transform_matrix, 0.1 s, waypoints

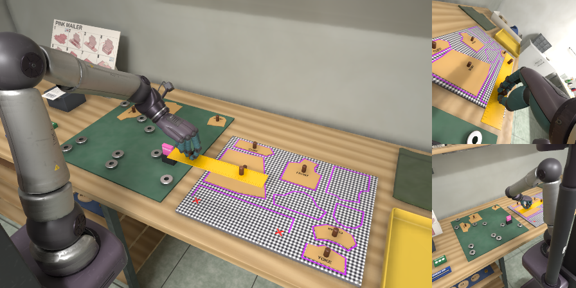R 429 -122 145, -1 -18 -98, 0 -98 18, 4, tips 15 36 123, 24 54 125, 6 56 126, -10 43 56, -22 42 51. Base. Camera -182 -523 746, 70 36 -61, 45 -89 -1
matrix: 1.000 0.001 -0.008 0.429 0.000 -0.984 -0.178 -0.122 -0.008 0.178 -0.984 0.145; gripper: 0.004; thumb: 0.015 0.036 0.123; index: 0.024 0.054 0.125; middle: 0.006 0.056 0.126; ring: -0.010 0.043 0.056; little: -0.022 0.042 0.051
base: 0.000 0.000 0.000

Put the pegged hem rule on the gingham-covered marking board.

matrix: 1.000 -0.022 -0.010 0.412 -0.023 -0.988 -0.155 -0.205 -0.006 0.156 -0.988 0.086; gripper: 0.000; thumb: 0.017 0.050 0.119; index: 0.022 0.046 0.122; middle: 0.005 0.046 0.120; ring: -0.010 0.042 0.056; little: -0.021 0.042 0.051
